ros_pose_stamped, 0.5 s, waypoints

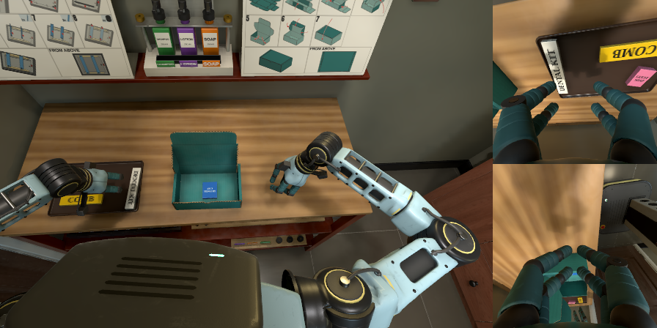R 401 -226 906, 1 34 -94, -99 11 3, 6, tips 18 -11 131, 19 11 131, -19 11 131, -19 -11 131. L 445 292 884, 37 -6 -93, 14 99 -1, 52, tips 19 34 131, 19 -34 131, -19 -33 131, -19 34 131. Base. Camera 89 -58 1637, 47 -9 -88, -8 -100 6
right_pose: {position: {x: 0.4012, y: -0.2262, z: 0.9064}, orientation: {x: -0.655, y: 0.735, z: 0.127, w: 0.119}}
right_gripper: {position: 0.0056}
right_thumb: {thumb_x: 0.0184, thumb_y: -0.0111, thumb_z: 0.1313}
right_index: {index_x: 0.0186, index_y: 0.0107, index_z: 0.1312}
right_middle: {middle_x: -0.0186, middle_y: 0.0106, middle_z: 0.1312}
right_ring: {ring_x: -0.0186, ring_y: -0.0110, ring_z: 0.1310}
left_pose: {position: {x: 0.4453, y: 0.2924, z: 0.8841}, orientation: {x: 0.070, y: 0.979, z: -0.016, w: 0.188}}
left_gripper: {position: 0.0517}
left_thumb: {thumb_x: 0.0187, thumb_y: 0.0338, thumb_z: 0.1309}
left_index: {index_x: 0.0186, index_y: -0.0341, index_z: 0.1306}
left_middle: {middle_x: -0.0186, middle_y: -0.0335, middle_z: 0.1308}
left_ring: {ring_x: -0.0186, ring_y: 0.0336, ring_z: 0.1308}
base: {forward: 0.0000, left: 0.0000, turn_left: 0.000}

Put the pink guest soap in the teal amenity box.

right_pose: {position: {x: 0.4015, y: -0.2259, z: 0.9064}, orientation: {x: -0.655, y: 0.735, z: 0.127, w: 0.119}}
right_thumb: {thumb_x: 0.0184, thumb_y: -0.0110, thumb_z: 0.1316}
right_index: {index_x: 0.0186, index_y: 0.0107, index_z: 0.1315}
right_middle: {middle_x: -0.0186, middle_y: 0.0109, middle_z: 0.1313}
right_ring: {ring_x: -0.0186, ring_y: -0.0114, ring_z: 0.1311}
left_pose: {position: {x: 0.5171, y: 0.4459, z: 0.8612}, orientation: {x: 0.137, y: 0.972, z: -0.025, w: 0.189}}
left_gripper: {position: 0.0519}
left_thumb: {thumb_x: 0.0187, thumb_y: 0.0340, thumb_z: 0.1309}
left_index: {index_x: 0.0186, index_y: -0.0344, index_z: 0.1306}
left_middle: {middle_x: -0.0186, middle_y: -0.0337, middle_z: 0.1308}
left_ring: {ring_x: -0.0186, ring_y: 0.0338, ring_z: 0.1309}
base: {forward: 0.0000, left: 0.0001, turn_left: 0.000}
